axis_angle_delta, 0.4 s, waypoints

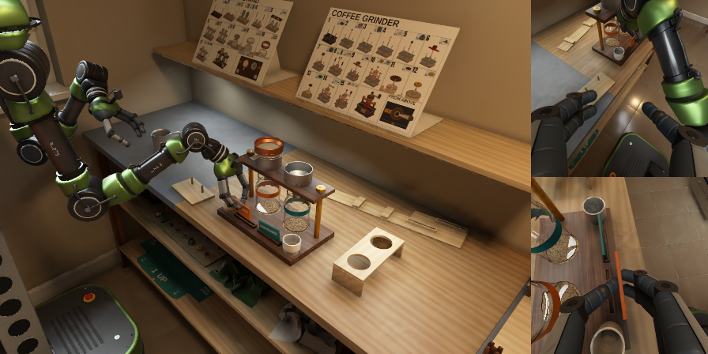R 490 -500 921, -8 -55 -83, -100 6 5, 0, tips 0 -7 144, 12 8 146, -12 9 146. L 347 -157 1064, 38 -60 -71, -85 -52 -1, 62, tips 0 40 146, 12 -39 146, -12 -39 146. Base. Camera -130 -1288 1623, 58 63 -52, 74 -67 0

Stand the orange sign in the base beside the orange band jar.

right position: 1.2 0.6 -1.8; rotation: 0.17 0.92 0.36 1.3; gripper: 0.0; thumb: 0.0 2.5 -1.4; index: 0.0 -2.5 -1.4; middle: 0.0 -2.4 -1.4
left position: 0.0 0.0 0.0; gripper: 6.3; thumb: 0.0 0.0 0.0; index: 0.0 0.0 0.0; middle: 0.0 0.0 0.0
base: 0.0 0.0 0.0
